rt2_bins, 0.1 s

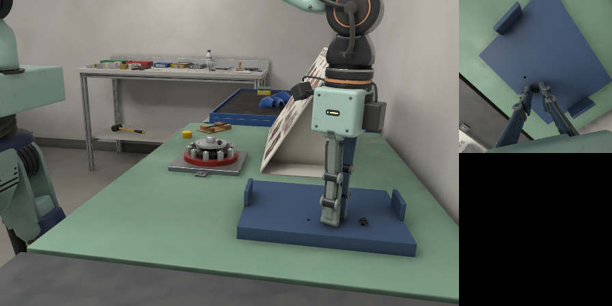R 701 -127 894, 0 0 -100, 45 89 0, 19. Base. Camera 623 -681 1137, -14 95 -29, 99 15 2

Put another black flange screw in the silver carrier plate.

0 128 128 128 128 128 128 236 128 128 128
